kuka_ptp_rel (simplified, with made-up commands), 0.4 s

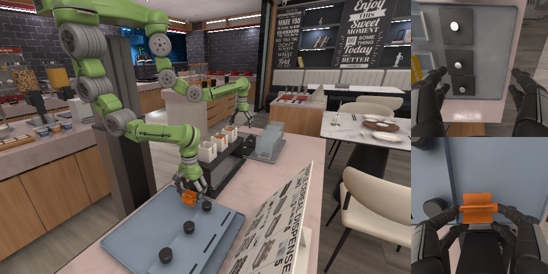R joints -8 -3 31 65 142 114 -30, 489 -141 59, 0 0 -100, -100 0 0, 61, tips 18 -41 147, 18 36 147, -18 29 145, -18 -29 145. L joints 41 6 40 57 46 -129 5, 437 503 149, 0 0 -100, -100 0 0, 118, tips 18 66 147, 18 -67 147, -18 -67 147, -18 67 147. Torso joints 803. Base. Camera 863 -608 559, -50 77 -39, 85 53 -3

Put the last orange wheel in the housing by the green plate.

R: PTP_REL {A1 -1.41, A2 -4.87, A3 14.39, A4 3.31, A5 -13.00, A6 20.95, A7 -11.61}
R: GRIP(44.4)
R: SET_thumb({thumb_x 0.0, thumb_y 4.5, thumb_z -1.0})
R: SET_index({index_x 0.0, index_y -5.9, index_z -1.2})
R: SET_middle({middle_x 0.0, middle_y -5.0, middle_z -0.4})
R: SET_ring({ring_x 0.0, ring_y 5.0, ring_z -0.5})
L: PTP_REL {A1 -0.04, A2 0.12, A3 -0.09, A4 -0.10, A5 -0.06, A6 0.06, A7 0.00}
